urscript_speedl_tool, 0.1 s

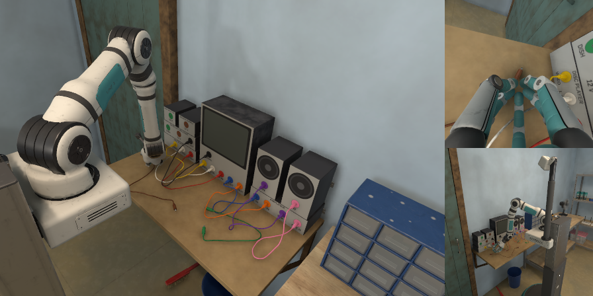R -271 801 1108, -19 70 69, 97 22 5, 15, tips 0 -16 146, 15 -5 147, 9 13 147, -9 12 147, -15 -5 147. Base. Camera 853, 4 55 83, 100 -7 0

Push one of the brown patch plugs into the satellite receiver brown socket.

speedl(in_tool([0.041, -0.020, 0.062, -0.05, 0.00, 0.05]), a=5)
rq_move(231)
set_thumb([0.000, 0.000, 0.000])
set_index([0.000, 0.000, 0.000])
set_middle([0.000, 0.000, 0.000])
set_ring([0.000, 0.000, 0.000])
set_little([0.000, 0.000, 0.000])
set_base([0.000, 0.000, 0.00])
